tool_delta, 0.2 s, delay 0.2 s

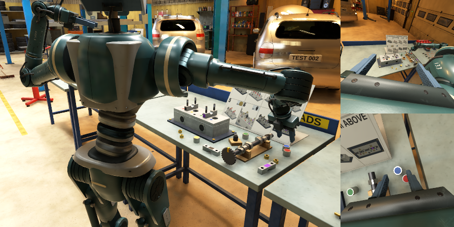R 490 477 989, 35 90 26, 58 1 -82, 49. L -329 23 1158, 94 31 16, 17 0 -99, 110. Base. Camera 554, 0 35 94, 100 1 0

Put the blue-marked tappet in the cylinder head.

R501500513500500500500 L500500500
